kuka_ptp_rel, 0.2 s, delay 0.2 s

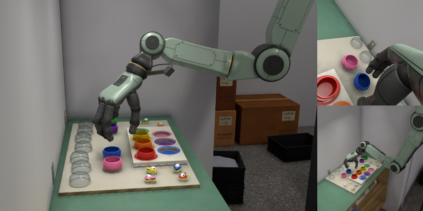R joints 23 11 93 23 -74 -38, 615 -124 85, 0 0 -100, 96 26 0, 59, tips 20 17 148, 31 95 150, 8 95 150, -14 48 80. Torso joints 796. Base. Camera 906 919 464, -35 -90 -27, -93 36 1

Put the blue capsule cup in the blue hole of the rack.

PTP_REL {A1 -0.24, A2 0.57, A3 -2.02, A4 0.06, A5 1.40, A6 -0.35}
GRIP(59.0)
